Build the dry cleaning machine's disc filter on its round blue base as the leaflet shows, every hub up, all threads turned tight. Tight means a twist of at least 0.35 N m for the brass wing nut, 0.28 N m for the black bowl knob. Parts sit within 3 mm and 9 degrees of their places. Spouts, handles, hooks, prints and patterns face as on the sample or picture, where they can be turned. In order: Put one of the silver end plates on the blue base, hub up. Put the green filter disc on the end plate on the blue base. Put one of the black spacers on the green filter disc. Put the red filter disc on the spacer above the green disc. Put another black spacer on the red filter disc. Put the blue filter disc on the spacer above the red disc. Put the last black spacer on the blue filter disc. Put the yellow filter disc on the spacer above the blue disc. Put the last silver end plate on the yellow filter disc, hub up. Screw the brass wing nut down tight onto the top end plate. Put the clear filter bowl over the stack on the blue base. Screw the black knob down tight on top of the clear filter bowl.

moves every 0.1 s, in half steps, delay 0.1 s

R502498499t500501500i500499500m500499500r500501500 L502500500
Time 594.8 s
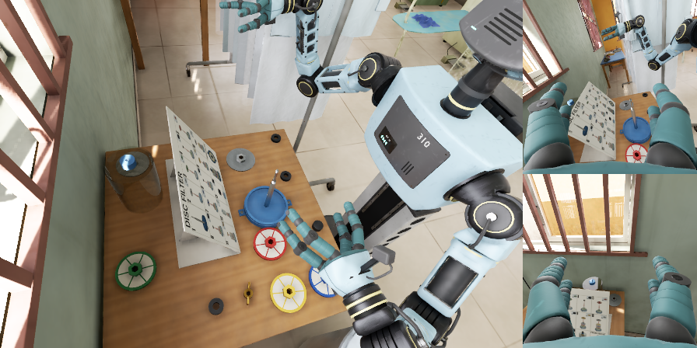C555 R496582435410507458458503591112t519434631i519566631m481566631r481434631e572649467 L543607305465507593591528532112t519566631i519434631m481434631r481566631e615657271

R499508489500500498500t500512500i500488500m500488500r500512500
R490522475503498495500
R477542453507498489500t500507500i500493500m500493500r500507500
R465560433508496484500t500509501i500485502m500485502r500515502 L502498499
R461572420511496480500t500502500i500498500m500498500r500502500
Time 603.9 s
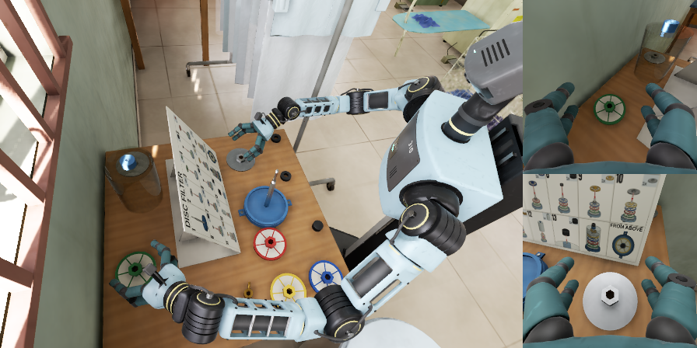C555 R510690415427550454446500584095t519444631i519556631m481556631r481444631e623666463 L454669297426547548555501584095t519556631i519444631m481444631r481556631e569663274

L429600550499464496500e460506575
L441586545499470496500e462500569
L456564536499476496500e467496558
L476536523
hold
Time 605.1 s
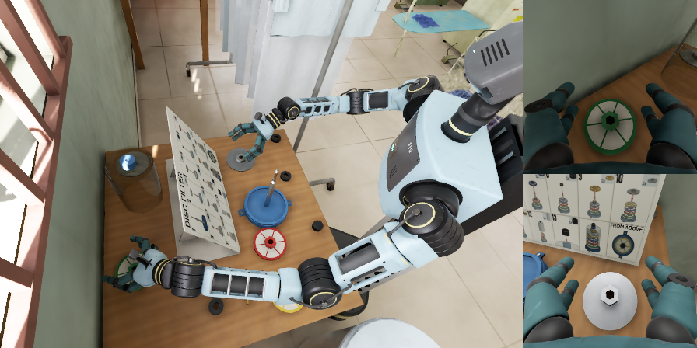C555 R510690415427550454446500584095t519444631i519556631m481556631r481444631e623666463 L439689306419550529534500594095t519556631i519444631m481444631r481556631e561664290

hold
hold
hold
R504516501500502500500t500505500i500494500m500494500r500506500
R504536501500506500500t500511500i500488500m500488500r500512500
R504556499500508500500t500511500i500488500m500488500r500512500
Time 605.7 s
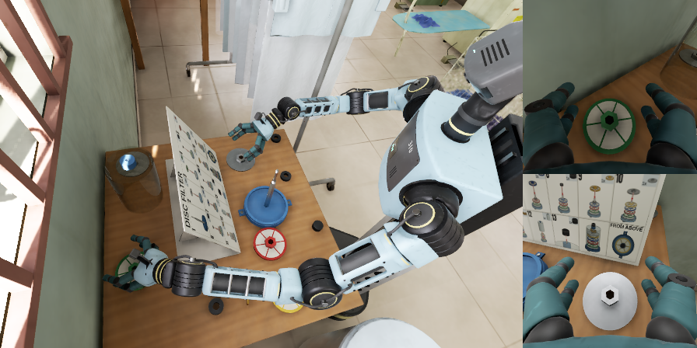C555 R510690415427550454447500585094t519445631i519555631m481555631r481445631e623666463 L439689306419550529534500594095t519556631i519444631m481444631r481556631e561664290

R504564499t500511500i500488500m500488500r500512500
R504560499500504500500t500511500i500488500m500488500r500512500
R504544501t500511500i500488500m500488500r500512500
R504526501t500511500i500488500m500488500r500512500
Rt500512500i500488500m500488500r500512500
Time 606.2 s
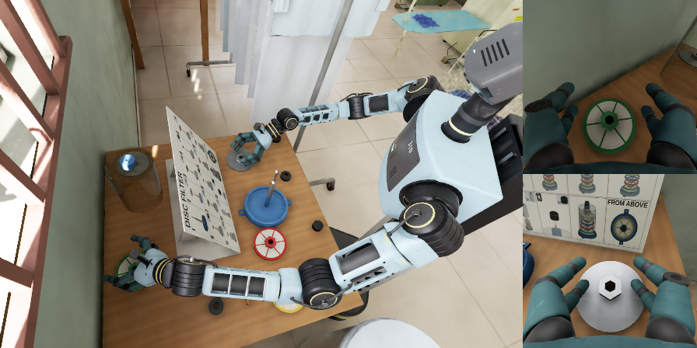C555 R510703415425550456450500586059t519462631i519537631m481537631r481463631e625669460 L439689306419550529534500594095t519556631i519444631m481444631r481556631e561664290

R502502500t500512500i500488500m500488500r500512500
Rt500513500i500488500m500488500r500512500
Rt500503499i500496499m500496499r500504499
Rt500507498i500489497m500488497r500512497
Rt500511495i500482493m500481493r500519493
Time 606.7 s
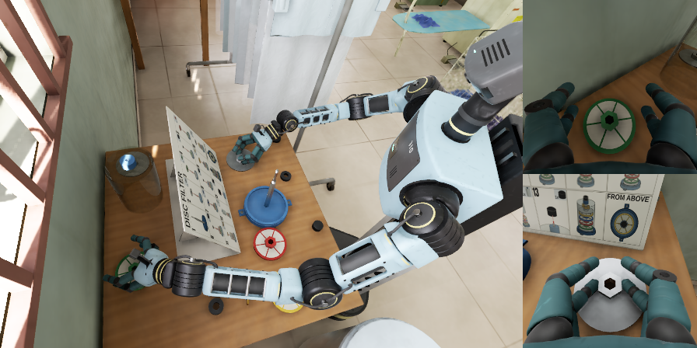C555 R510704415425550457450500587027t519479631i519522631m481524631r481476631e625669460 L439689306418550529534500594095t519556631i519444631m481444631r481556631e561664290

Rt500515494i500477491m500475490r500525490
Rt500511496i500483493
Rt500505499i500492497
R502488500t500499501i500501501m500480493r500520493
R502466499t500493502i500510504m500490497r500510497
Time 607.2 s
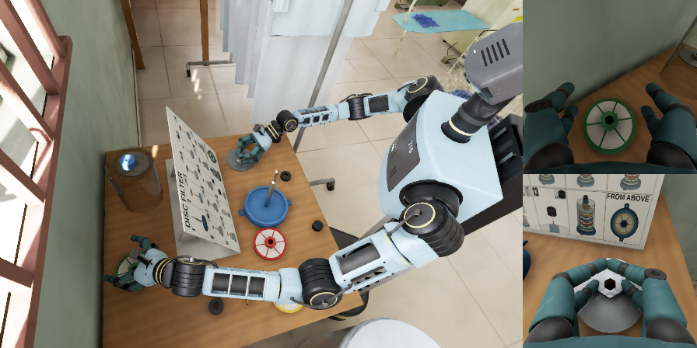C555 R510704415425550457450500587000t519491626i519503624m481522630r481478631e625669460 L439689306418550529534500594095t519556631i519444631m481444631r481556631e561664290

R504434491500496502500t500489503i500515505m500497499r500504499
R512406476500486502500t500493502i500510503m500493498r500507498
R520388462500476502500t500503500i500497499m500483495r500517495 L504496499
R525378449500468500500t500511496i500485493m500475491r500524490
R529374441500464500500e467466516
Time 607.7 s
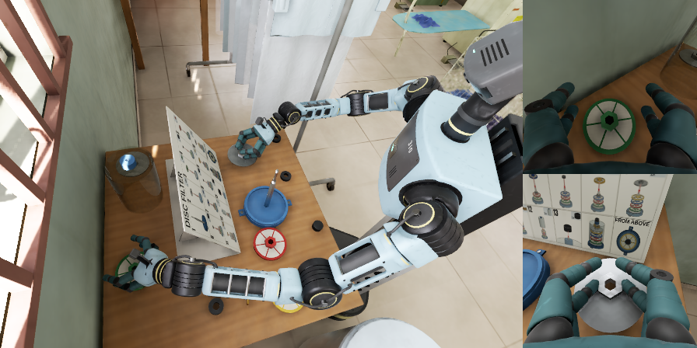C555 R512691411428550452445500583015t519483629i519514629m481523631r481478631e624666463 L439689306419550529534500594095t519556631i519444631m481444631r481556631e561664290

R530372440500462500500i500490496e461466509
R530372440500462500500i500496499r500524491
R530370438500462500500t500496502i500505503m500485495r500515495
R530372438498462501500t500490504i500514505m500496499r500505499
R531374434498462501500t500490504i500515505m500497499r500504499
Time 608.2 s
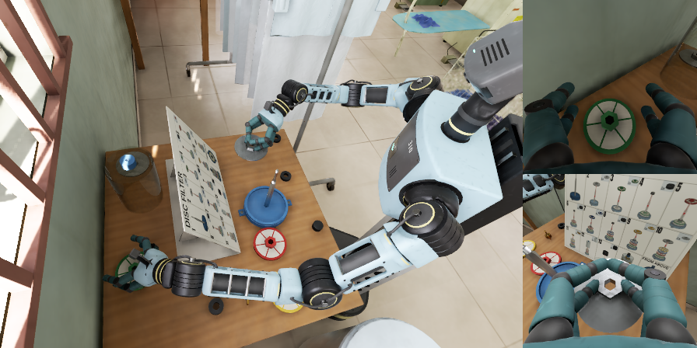C555 R518664398443551435425500566000t519490627i519504625m481522631r481478631e616658466 L439689306418550529534500594095t519556631i519444631m481444631r481556631e561664290

R536388425498460500500t500498500i500504501m500488496r500512496
R544408408500458500500t500508497i500489495m500478492r500522492
R552440394500456500500t500511496i500484493m500475491r500524491
R557472382500458502500t500508497r500524491
R553494390500464502500i500494498
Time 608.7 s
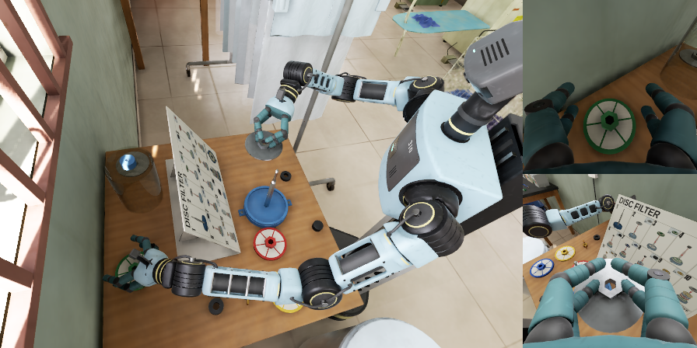C555 R526643381464551421409500541001t519489627i519506625m481523630r481478631e603650461 L439689306419550529534500594095t519556631i519444631m481444631r481556631e561664290

R544504410498472500500t500499500i500501501m500480493r500520493
R532504440498482500500t500493502i500510504m500490497r500510497
Rt500490503i500515505m500496499r500503499
Rt500493503i500510504m500493498r500507498
Rt500503500i500497499m500483495r500517495
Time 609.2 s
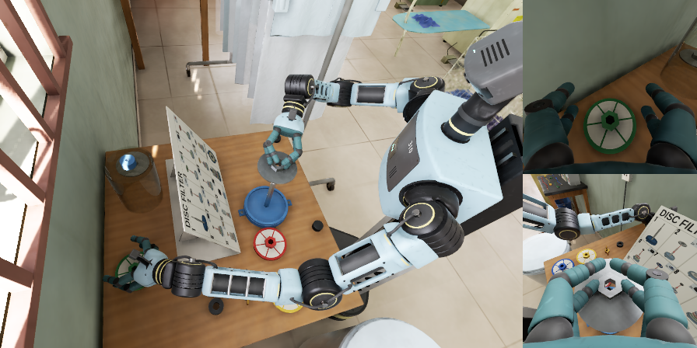C555 R535643363480550416403500523008t519485628i519510627m481523631r481477631e598651454 L439689306419550529534500594095t519556631i519444631m481444631r481556631e561664290

Rt500511496i500485493m500476491r500525490
Ri500485493
R502502500t500506497i500490495 L504500501t500493500i500505500m500505500r500495500
R502520499t500501499i500497499r500523491 L504514501t500487500i500511500m500511500r500489500
R504544499500498500500t500496502i500506503m500486496r500514496 L504532501t500487500i500511500m500511500r500489500
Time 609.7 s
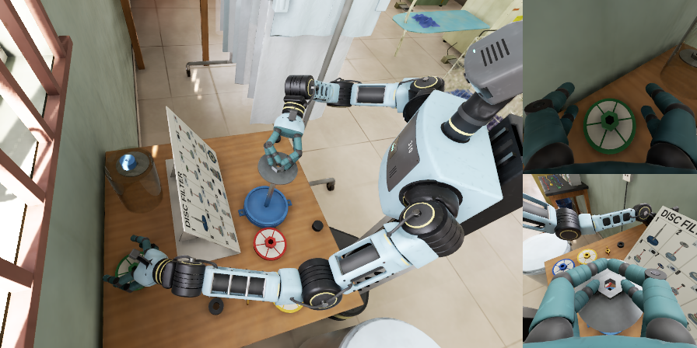C555 R535643362480550416403500523000t519491626i519504624m481523631r481478631e598651453 L439689306419550529534500594094t519555631i519445631m481445631r481555631e561664290

R504574501t500489504i500515506m500496499r500504499 L504552501t500488500i500511500m500511500r500489500
R503592503 L504560501t500488500i500511500m500511500r500489500
R504588501t500498500i500503501m500488496r500512496 L504556501t500488500i500511500m500511500r500489500
R504576501t500509497i500489495m500478492r500521492 L504542501t500488500i500511500m500511500r500489500
R504564501t500512495i500483492m500475490r500525490 L504524499t500488500i500512500m500512500r500488500
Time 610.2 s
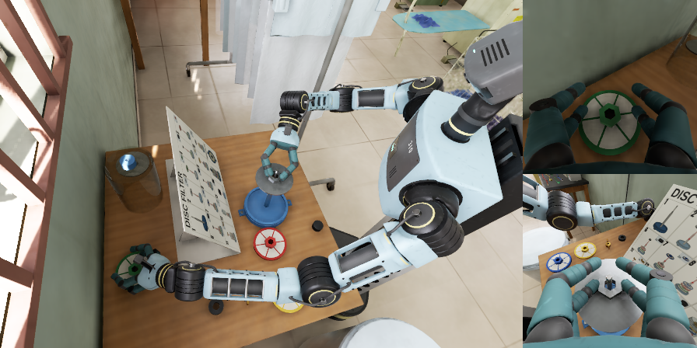C555 R535658362481550415402501522018t519482630i519516629m481523631r481477631e602657453 L439700306419550530534500594058t519535631i519461631m481461631r481539631e561664292

R504562501t500508497i500487494m500476491 Lt500488500i500512500m500512500r500488500
R504574501i500494498e521530489 Lt500493500i500512500m500512500r500488500
R502590500t500499501i500501501m500481493r500520493e525534484 Lt500495500i500511500m500511500r500489500
R502604500t500493503i500510504m500491497r500510497e525536482 L502498500t500497500i500506500m500506500r500494500
R502608499t500489503i500515505m500497499r500504499e525534482 Lt500499500i500502499m500503499r500497499
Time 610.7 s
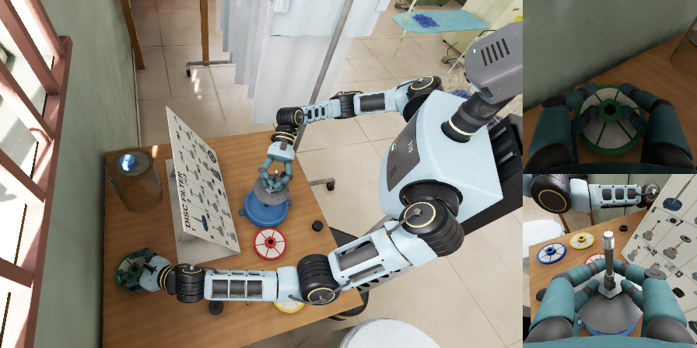C555 R535674362481550415402501522000t519491627i519504625m481522630r481478631e607663452 L439703306418550529534500594028t519521631i519477631m481476632r481524632e560664292

R502606499t500493502i500509503m500493498r500508498 Lt500496499i500506498m500509497r500491497
R502594500t500503499i500496499m500484495r500517495 Lt500491497i500514495m500517494r500482494
R502574500t500511496i500484493m500476491r500525490 Lt500486494i500522491m500526490r500474490
R502552499 Lm500526490r500474490
R502528500i500490495 Lt500495498i500509496m500524491r500477491
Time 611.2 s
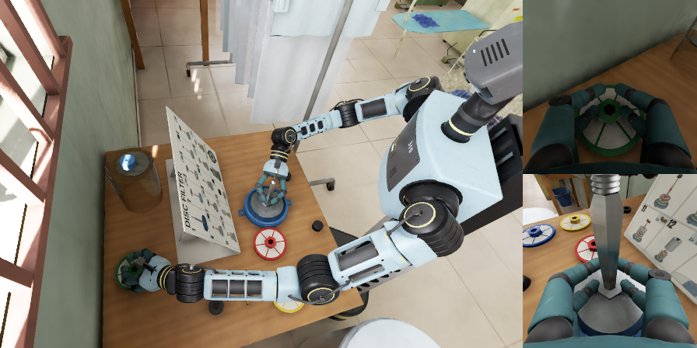C555 R535696362482550415402501522006t519487628i519509627m481522630r481478631e612670448 L439703306419550529534500594005t519511628i519490628m481477631r481522631e560664292

Rt500502499i500496498 Lt500510505i500486506m500505500r500495500
Rt500496502i500504502m500486496r500515495 Lm500506500r500494500
Rt500494503i500506503m500489497r500513497 Lm500507499
Rt500499500i500498499m500481493r500521492 Lm500509499r500492499
Rt500504499i500493497m500477492r500524491 Lt500501500m500510498r500491498
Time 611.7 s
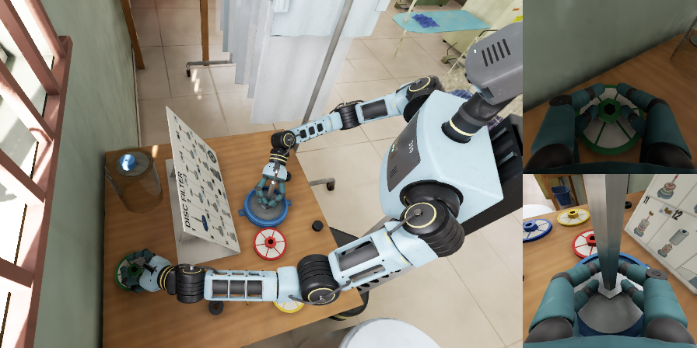C555 R535699362481550415402500522003t519489628i519507626m481522630r481478631e612670447 L439703306418550529534500594017t519517631i519484631m481477632r481523632e560664292

Rt500506497i500492495m500477491 Lm500511497r500490497
Rt500503499i500495497r500523491 L502496500m500512497r500489497
R502502500t500490504i500508504m500490498r500511498 L501478502r500488497
R503498503t500470506i500533508m500516503r500484503 L503452503500502500500m500513496r500487496
R507488520t500454504i500548506m500535501r500466501 L509420506500510500500m500514496r500486496e504496483
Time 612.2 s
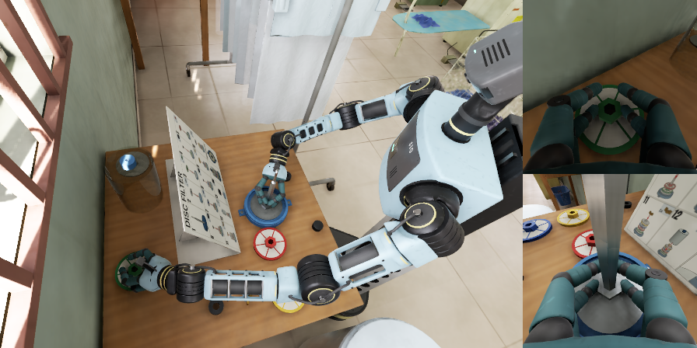C555 R535699362481550415402501522000t519490627i519506626m481522630r481477631e612670447 L439702306419550529534500594020t519518631i519482631m481477632r481523633e560664292

R514476543t500460501i500546502m500539499r500462499 L516396508500518500500m500515495r500485495e502492476
R520460573500504502500r500472497 L523376514500526502500m500516495r500485495e497484470
R526454593500508500500i500515498m500513498r500488498 L529366518500532502500m500517495r500484495e489474468
R525458605500518500500t500497499m500503499 L530362520500534500500m500517494r500483494e483464471
R524470607500530500500 L530362518500536500500m500518494e475456477
